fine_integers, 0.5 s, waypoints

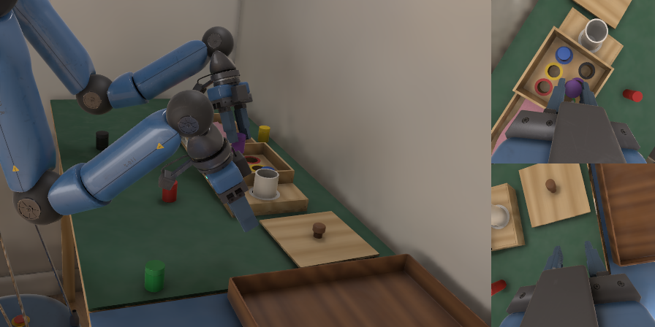R 490 -374 89, 50 1 -86, 1 -100 -1, 45. L 594 -37 106, 19 -41 -89, -91 -42 1, 31. Base. Camera 156 -1178 563, 35 85 -39, 94 -33 11
49026,-37406,8915,-30269,-80,-8144,4454,59400,-3713,10612,23841,-15216,5671,3105,0,0,0

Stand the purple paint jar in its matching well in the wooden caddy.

49031,-37399,8914,-30271,-80,-8145,4454,57785,-4186,10035,23002,-16227,5478,2726,-8,5,0
